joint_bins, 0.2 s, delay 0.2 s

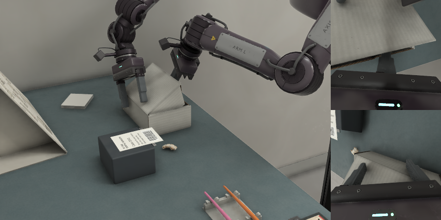R joints 84 12 -122 48 -39 42 -71, 605 -47 75, -10 50 -86, 53 -71 -47, 91. L joints 29 6 -50 89 -54 -67 -66, 485 -102 94, 38 -28 -88, 7 -94 32, 0. Torso joints 800. Base. Camera 634 1097 614, -10 -89 -45, -99 12 -3

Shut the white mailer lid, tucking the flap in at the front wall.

127 127 128 127 129 128 128 209 127 128 127 129 129 127 128 0 128 128 128 128
